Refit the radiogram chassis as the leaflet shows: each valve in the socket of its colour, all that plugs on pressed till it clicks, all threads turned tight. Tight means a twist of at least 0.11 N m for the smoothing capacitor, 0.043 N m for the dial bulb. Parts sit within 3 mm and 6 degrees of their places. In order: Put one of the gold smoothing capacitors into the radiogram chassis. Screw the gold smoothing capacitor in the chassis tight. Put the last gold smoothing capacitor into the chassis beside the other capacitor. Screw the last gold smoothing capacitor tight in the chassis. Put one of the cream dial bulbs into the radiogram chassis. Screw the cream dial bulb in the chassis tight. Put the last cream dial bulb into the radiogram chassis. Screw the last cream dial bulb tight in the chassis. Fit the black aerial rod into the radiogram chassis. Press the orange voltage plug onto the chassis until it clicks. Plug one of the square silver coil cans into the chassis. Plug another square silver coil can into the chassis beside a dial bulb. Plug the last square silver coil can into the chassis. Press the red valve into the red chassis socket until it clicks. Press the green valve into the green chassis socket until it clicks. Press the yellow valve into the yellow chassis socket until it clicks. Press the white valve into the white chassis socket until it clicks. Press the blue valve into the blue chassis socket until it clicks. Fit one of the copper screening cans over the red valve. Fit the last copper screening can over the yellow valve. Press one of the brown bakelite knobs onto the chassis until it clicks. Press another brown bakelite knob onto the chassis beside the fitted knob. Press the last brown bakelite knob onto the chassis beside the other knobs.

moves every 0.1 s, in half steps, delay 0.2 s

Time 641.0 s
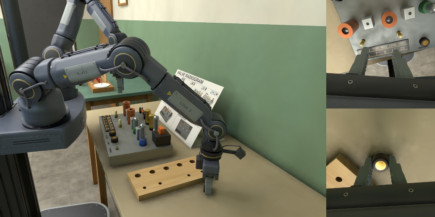C521 R542634408500600500484500401029e481525411 L455583522500600500501500400041e410471558

R400446556500456500500
R382460566500448500500
R378470568500446502500e454424506
R374476570500444502500e456434510
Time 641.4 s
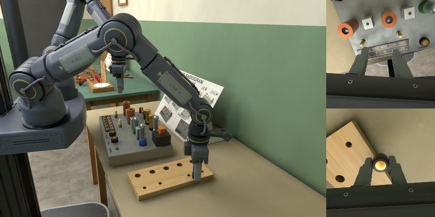C521 R530623415501600500504500400029e474508411 L455583522500600500501500400041e410471558

R372476572500444502500e458440518 L498498500
R374476572500444500500
R376478570500444500500
R376478568500444502500
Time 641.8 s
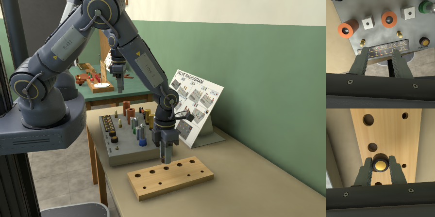C521 R504617430500600500543500410029e465492414 L455583522500600500501500400041e410471558

R374478570500444502500
R378480568500446500500
R382488564500448500500
R416510546500462502500
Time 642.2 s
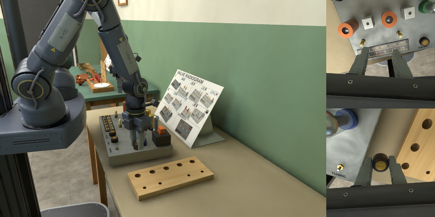C521 R478613445500600500575500434029e456482422 L455583522500600500501500400041e410471558

R450532526500478502500
R480528510
R494510502500498500500
hold
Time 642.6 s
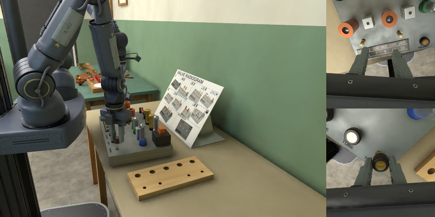C521 R460614455500600500591500458029e454480438 L455583522500600500501500400041e410471558

hold
hold
hold
hold
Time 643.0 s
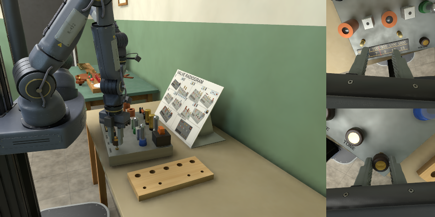C521 R459616455500600500591500459029e455480441 L455583522500600500501500400041e410471558

R498500500
hold
hold
R498500500
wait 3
R500502498
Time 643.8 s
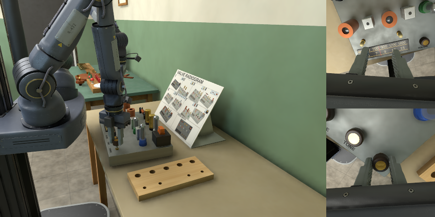C521 R459616455500600500591500459029e455480441 L455583522500600500501500400041e410471558

R500506498
R498508500
R498506502
R498504502
hold
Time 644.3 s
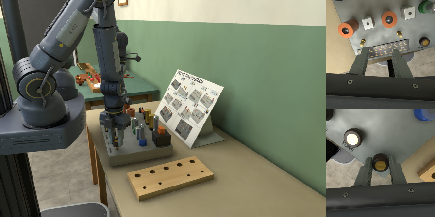C521 R460617455500600500591500459029e456481443 L455583522500600500501500400041e410471558

hold
R496500498
R496500496
R498500496
R500500500
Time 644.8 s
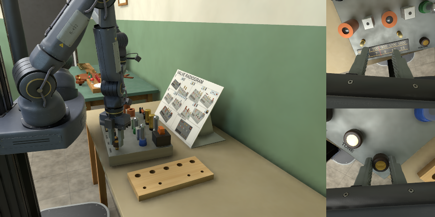C521 R459618455500600500591500459029e456482444 L455583522500600500501500400041e410471558

R502500500
R500500502
R498502502
R498506500
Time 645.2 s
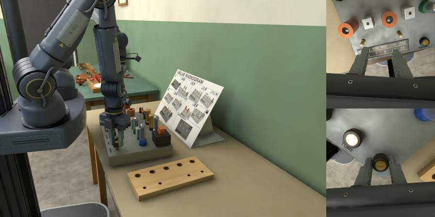C521 R460618455500600500591500459029e456482444 L455583522500600500501500400041e410471558

R498508498
R498508500
R498508500
R498510500
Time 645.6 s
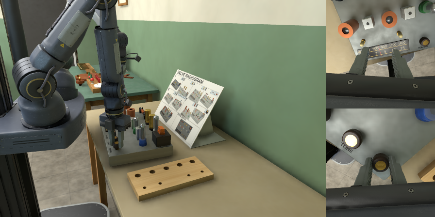C521 R460619455500600500591500459029e457483446 L455583522500600500501500400041e410471558

hold
R498500500
hold
hold
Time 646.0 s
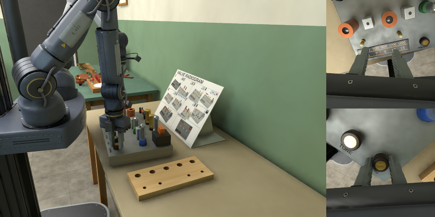C521 R460620455500600500591500459029e458484449 L455583522500600500501500400041e410471558

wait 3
R498504498
R498508498
R498510498
R498512498
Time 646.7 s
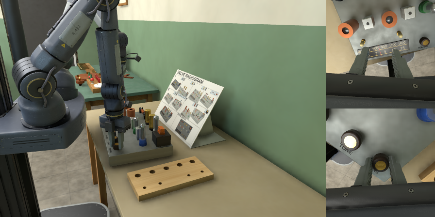C521 R460620455500600500591500459029e458484449 L455583522500600500501500400041e410471558

R498512500
hold
R498506500
R498502500
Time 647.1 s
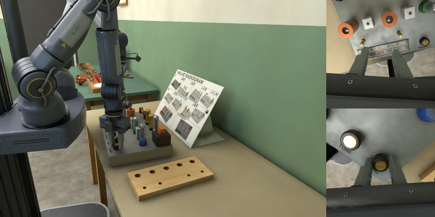C521 R460621455500600500591500459029e458484450 L455583522500600500501500400041e410471558

R498498500
R498496500
hold
hold
R498498500
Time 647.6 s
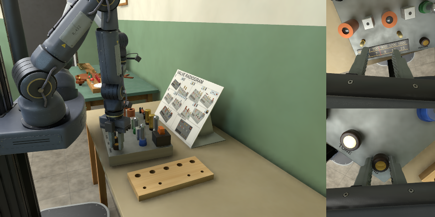C521 R460621455500600500591500459029e458484449 L455583522500600500501500400041e410471558

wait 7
R498500500500500500513
hold
hold
hold
hold
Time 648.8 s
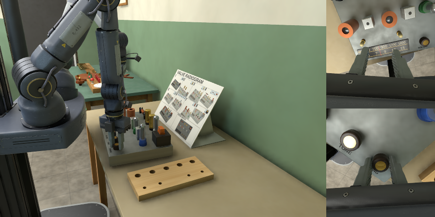C521 R460621455500600500591500459037e458484450 L455583522500600500501500400041e410471558

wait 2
R498494498
R498468498
R500436492500500500528
R506408468
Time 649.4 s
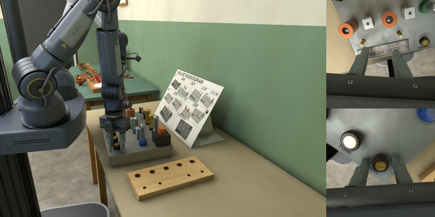C521 R460621455500600500591500459042e458484449 L455583522500600500501500400041e410471558

R510396442
R514392428
R514398426
R510420440
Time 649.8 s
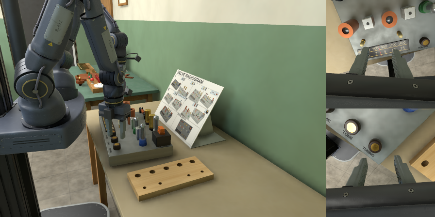C521 R461604449500600500591500459054e444474421 L455583522500600500501500400041e410471558

R506444458
R504470478
hold
hold
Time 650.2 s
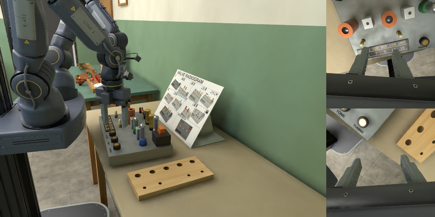C521 R463587437500600500591500459070e422468407 L455583522500600500501500400041e410471558

hold
hold
hold
R498498500
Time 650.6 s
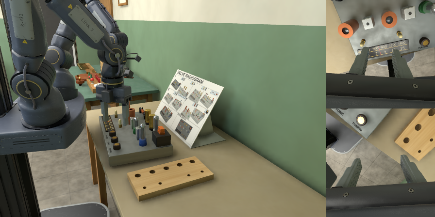C521 R464585436500600500591500459070e421468407 L455583522500600500501500400041e410471558

hold
hold
hold
hold
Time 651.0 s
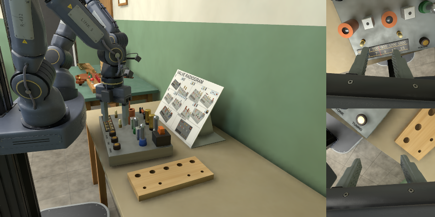C521 R464585435500600500591500459070e421468407 L455583522500600500501500400041e410471558

hold
hold
hold
hold
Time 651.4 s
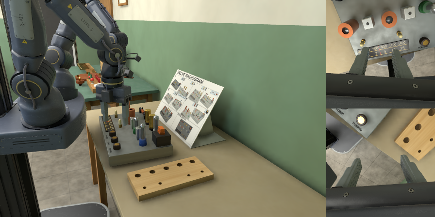C521 R464585435500600500591500459070e421468407 L455583522500600500501500400041e410471558

done
